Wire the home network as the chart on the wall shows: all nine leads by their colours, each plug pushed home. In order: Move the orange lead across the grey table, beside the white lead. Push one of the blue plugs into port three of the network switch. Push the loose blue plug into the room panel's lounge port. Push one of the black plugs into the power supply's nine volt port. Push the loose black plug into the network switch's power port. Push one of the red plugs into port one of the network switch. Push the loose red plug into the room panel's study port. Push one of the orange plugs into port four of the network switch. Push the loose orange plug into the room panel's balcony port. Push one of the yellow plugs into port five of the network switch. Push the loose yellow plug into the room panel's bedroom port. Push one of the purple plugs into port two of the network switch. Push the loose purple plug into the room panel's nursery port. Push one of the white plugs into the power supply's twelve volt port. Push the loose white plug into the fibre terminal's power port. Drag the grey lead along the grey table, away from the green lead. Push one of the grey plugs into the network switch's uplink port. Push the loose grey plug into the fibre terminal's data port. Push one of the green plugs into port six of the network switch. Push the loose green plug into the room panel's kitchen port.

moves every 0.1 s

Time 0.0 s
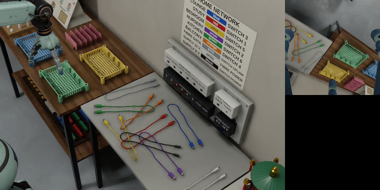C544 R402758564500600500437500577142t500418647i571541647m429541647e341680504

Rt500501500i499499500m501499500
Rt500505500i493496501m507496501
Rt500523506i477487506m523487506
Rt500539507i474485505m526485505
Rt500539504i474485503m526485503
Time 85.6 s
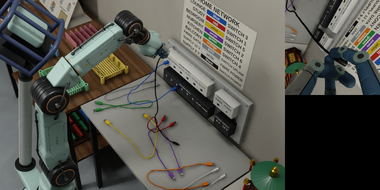C544 R515730545550578538562438547014t500528602i509498642m494497639e423722477

R494453517506499492500
R494452518507499491500
R495454517507500491500
R495458515507500491500
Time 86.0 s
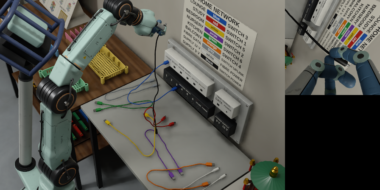C544 R513709552559567545554426541014t500529602i509498642m494497639e429723479

R497467513506500493500
R498475510504500495500
R500487506502500497500
R500496502
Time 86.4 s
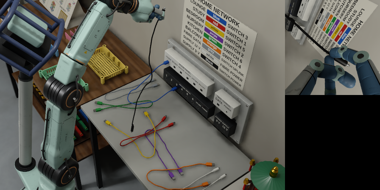C544 R512697556564560548548420536014t500529602i509498642m494497639e433724483

hold
hold
hold
hold
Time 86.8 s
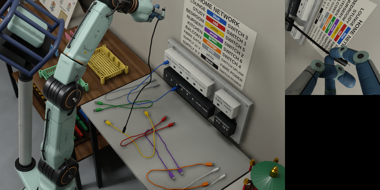C544 R512697556564560548548420536014t500529602i509498642m494497639e433724483

hold
hold
hold
hold
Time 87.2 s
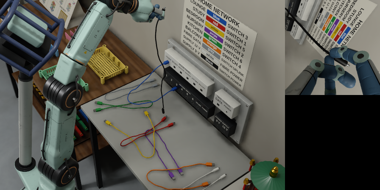C544 R512697556564560548547420536014t500529602i509498642m494497639e433724483

hold
hold
hold
hold
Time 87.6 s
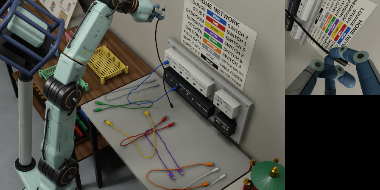C544 R512697556564560548547420536014t500528602i509498642m494497639e433724483

hold
hold
hold
hold
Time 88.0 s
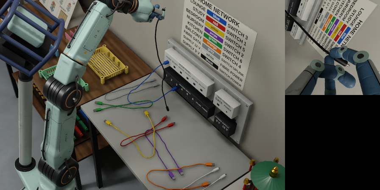C544 R512697556564560548547420536014t500529602i509498642m494497639e433724483

hold
hold
hold
hold
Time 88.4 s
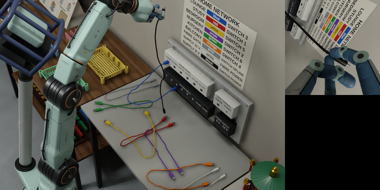C544 R512697556564560548547420536014t500529602i509498642m494497639e433724483

hold
hold
hold
hold
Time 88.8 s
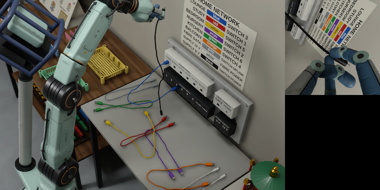C544 R512697556564560548547420536014t500529602i509498642m494497639e433724483

hold
hold
hold
hold
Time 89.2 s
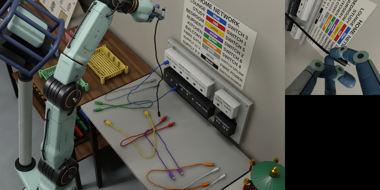C544 R512697556564560548547420536014t500529602i509498642m494497639e433724483

hold
hold
hold
hold
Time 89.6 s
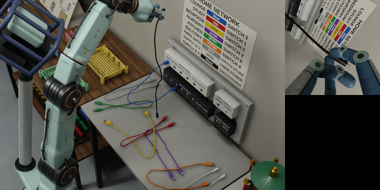C544 R512697556564560548547420536014t500528602i509498642m494497639e433724483

hold
hold
hold
hold
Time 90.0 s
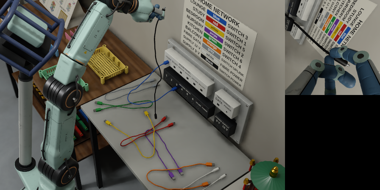C544 R512697556564560548547420536014t500529602i509498642m494497639e433724483

hold
hold
hold
hold
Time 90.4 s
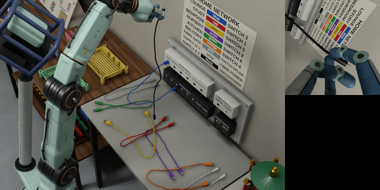C544 R512697556564560548547420536014t500529602i509498642m494497639e433724483

hold
hold
hold
hold
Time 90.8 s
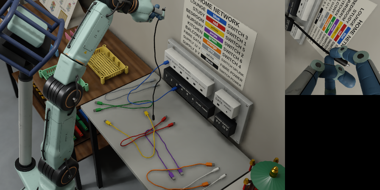C544 R512697556564560548547420536014t500529602i509498642m494497639e433724483

hold
hold
hold
hold
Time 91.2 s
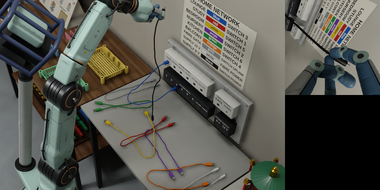C544 R512697556564560548547420536014t500529602i509498642m494497639e433724483

hold
hold
hold
hold
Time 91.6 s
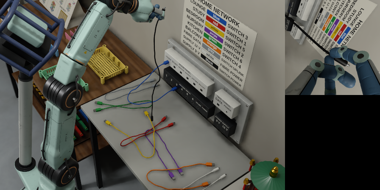C544 R512697556564560548547420536014t500528602i509498642m494497639e433724483

hold
hold
hold
hold
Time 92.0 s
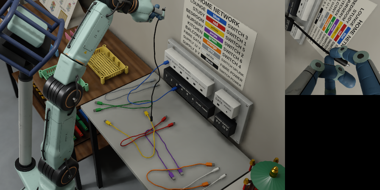C544 R512697556564560548547420536014t500529602i509498642m494497639e433724483

hold
hold
hold
hold
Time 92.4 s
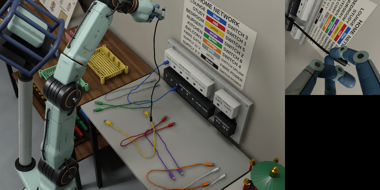C544 R512697556564560548547420536014t500529602i509498642m494497639e433724483

hold
hold
hold
hold
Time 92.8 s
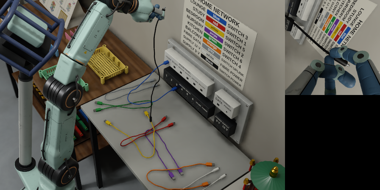C544 R512697556564560548547420536014t500528602i509498642m494497639e433724483

hold
hold
R508502498
R516505497
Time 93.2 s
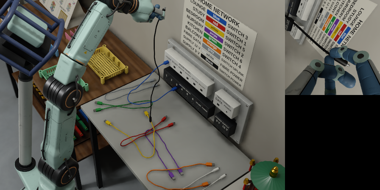C544 R513697556564560549547420536014t500529602i509498642m494497639e433724483

R519506496
R519506496500501500500
R518506496
R518506496
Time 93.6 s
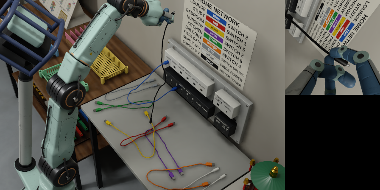C544 R521700555564560548548420536014t500529602i509498642m494497639e435725485

R518506496500501500500
R518506496
R518505496
R519506496500501500500
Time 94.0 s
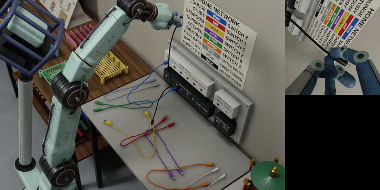C544 R529703553565560548548420535014t500529602i509498642m494497639e438726487

R519506496
R518505496
R518506496500501500500
R516508496499501500500
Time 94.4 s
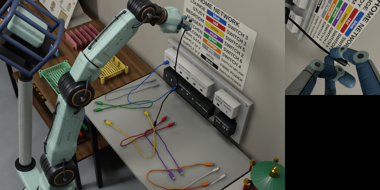C544 R538705551565560547549420535014t500529602i509498642m494497639e443727489

R506515493497501503500
R494524489495501507500
R487533484493501510500
R485540482492501511500
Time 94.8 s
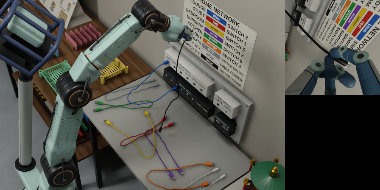C544 R538714547561567543554425538014t500528602i509498642m494497639e440726487

R485541481492501512500
R484541480492501512500
R484542480492501512500
R484541480492501511500
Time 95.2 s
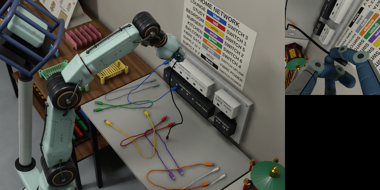C544 R530734538548582533568442546014t500529602i509498642m494497639e432724483

R484542479492501511500
R484541479493500511500
R486541480493500510500
R486543481493501510500
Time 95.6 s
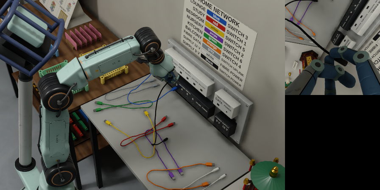C544 R523753528534591523576459551014t500528602i509498642m494497639e426723481

R487543482494501510500
R489544483494501509500
R493545485494500508500
R495547487495500507500
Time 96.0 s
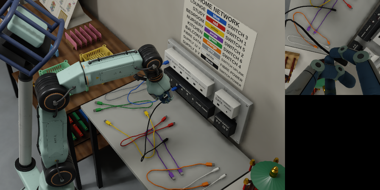C544 R518773521522596515581474553014t500529602i509498642m494497639e424723481

R500547492496500506500
R505549496497500505500
R512548500498499503500
R517545504498499502500
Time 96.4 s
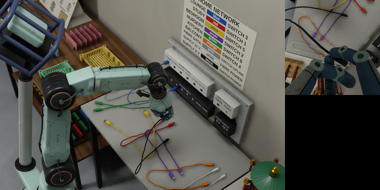C544 R520794519515598511582482554014t500529602i509498642m494497639e430723483

R523542508499499501500
R528540511500498500500
R532537512500498500500
R534533512500498500500
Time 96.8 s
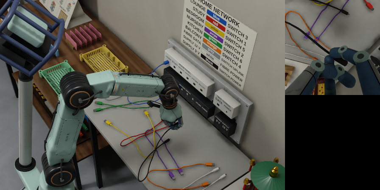C544 R531812523513599510581484556014t500529602i509498642m494497639e445728488

R537531514500497499500
R539529514500497499500
R540528514500498499500
R539526515500498499500
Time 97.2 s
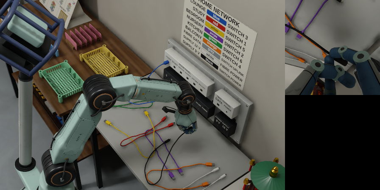C544 R548825529512599510579484559014t500529602i509498642m494497639e463737495

R540525516500498500500
R540523517500498500500
R538521517500498499500
R533519517
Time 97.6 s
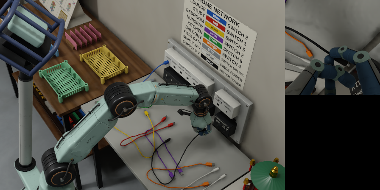C544 R565835536511599509577485562014t500528602i509498642m494497639e480752501

R526514514
R518510511
R509505506
hold
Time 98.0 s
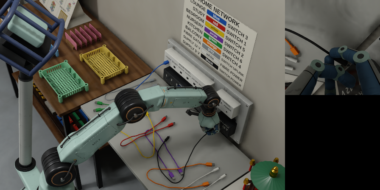C544 R574840541512599509577485562014t500529602i509498642m494497639e487762504

hold
hold
hold
hold
R501499502
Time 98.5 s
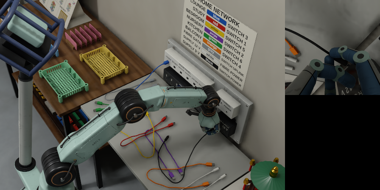C544 R574840541512599510577484562014t500529602i509498642m494497639e487761504

R502499503499501501500
R503499504499502501500
R503499504499502501500
R503499504499502501500
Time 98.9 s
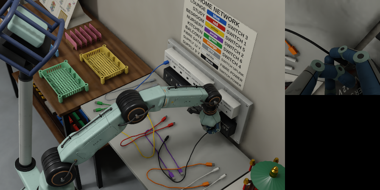C544 R575839542511599508578486561014t500529602i509498642m494497639e489764505

R503500504499502501500
R503500503
R503500503500501501500
R504500502
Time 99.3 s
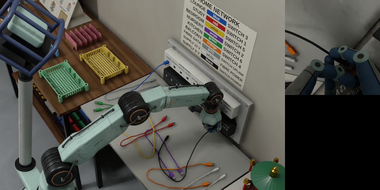C544 R576839544510599507580488559014t500529602i509498642m494497639e491768506

R504502501
R504502500
R504502501
R504499501
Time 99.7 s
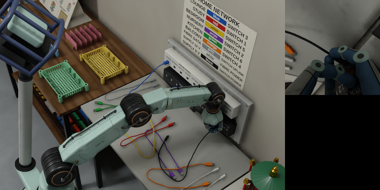C544 R577840544510599507580488559014t500528602i509498642m494496639e492771507

R503496502500500499500
R502495502501500498500
R501495502503500496500
R502494502503501495500
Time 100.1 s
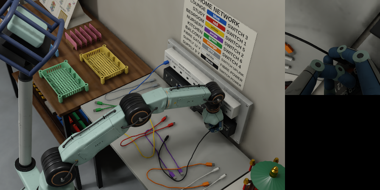C544 R578839544512599509579485559015t500529602i509496641m493494638e491768506

R502494503504501495500
R503497504506500492500
R503498503508500489500
R503498503509500488500
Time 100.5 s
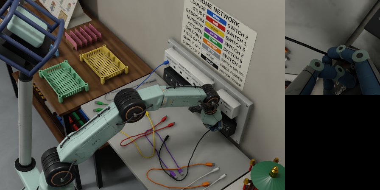C544 R579838545521597515578474557017t500529602i508494640m493493638e486760504

R504498504509500487500
R505498504509500487500
R505498504509500488500i486506495
R505499504509501487500m518505490
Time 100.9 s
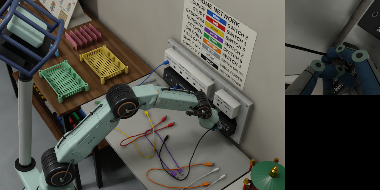C544 R580837546539588528571452552018t500529602i508492639m493491637e480752501

R506499503509501487500
R507498504506501491500i486508497m518507492
R508498505m517508493
R501501501500500500500
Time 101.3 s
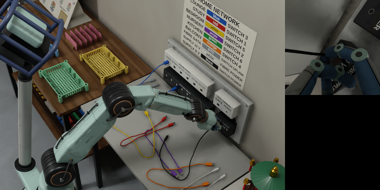C544 R581837547549580534565440547022t500529602i508489637m493487635e477749500

R500501500500500499500
R502500501
hold
hold
hold
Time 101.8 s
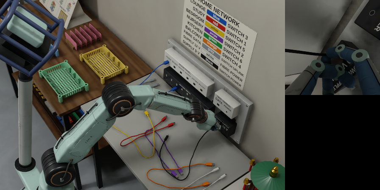C544 R580837546549580534565440547019t500529602i508492639m493490636e476748499

R501499499501500498500
R498500497
R496500496
R495500496
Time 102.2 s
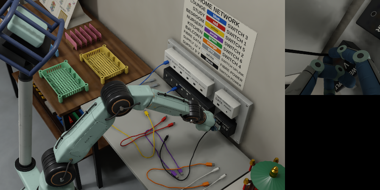C544 R579837545550579535564439546015t500529602i508497641m493495639e475747499

R496499497
hold
hold
hold
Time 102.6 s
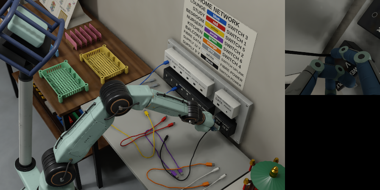C544 R578837544551579535564439546014t500528602i509500642m493498640e475746498

hold
hold
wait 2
Ri512507500m486508503
Ri510506499m487507502
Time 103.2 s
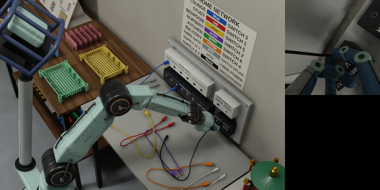C544 R578837544551579535564439546015t500529602i509501642m492498640e474746498

Ri511506499m488506500
Ri514508501m486508503
Ri505505503m496506504
Ri500503504m500505505
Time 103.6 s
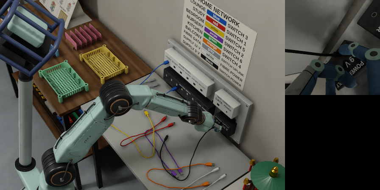C544 R578837544551579535564438546036t500528602i523510643m477508643e474746498

Ri495501503m504502503
Ri496500502m504501502
Ri497500501
hold
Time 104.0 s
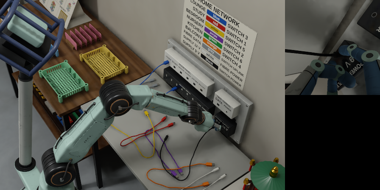C544 R578837544551579535564438546032t500529602i519511646m481510647e474746498

hold
R494491497
R487481494500500501500
R477471492499498503500
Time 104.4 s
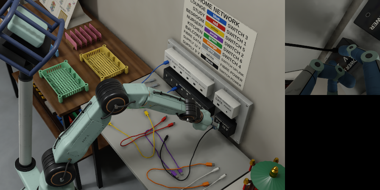C544 R574831543550579535564439547032t500529602i518511646m481510647e471743497

R468468493496495506500
R461472498491491511500
R457479503486487516500
R460489506482485519500
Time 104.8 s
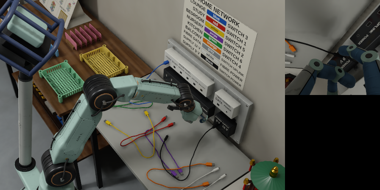C544 R556821542530591528565459564032t500529602i518511646m481510647e461736495

R465498508481485519500
R467506511480485517500
R468512513479484516500
R469521514478484515500
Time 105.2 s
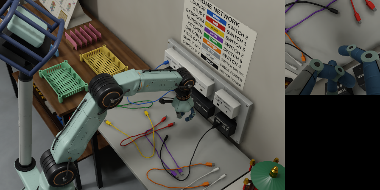C544 R541824546502600502553497585032t500529602i518511646m481510647e466741502

R470529515479485513500
R475536514483489510500
R481539510488493506500
R490533505495496503500
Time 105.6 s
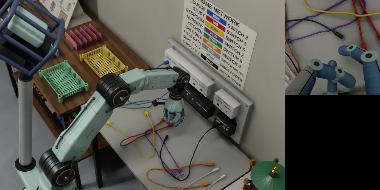C544 R531840551491597479539523589032t500529602i518511646m481510647e471751513

R495523502
R498512500
R500504500
hold
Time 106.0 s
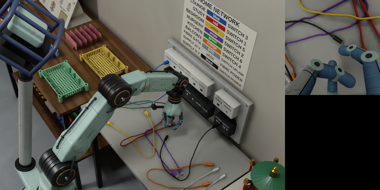C544 R530844551491597479538523590032t500529602i518511646m481510647e472752514

hold
R498506498500501500500
R495512497
R494517495500501500500
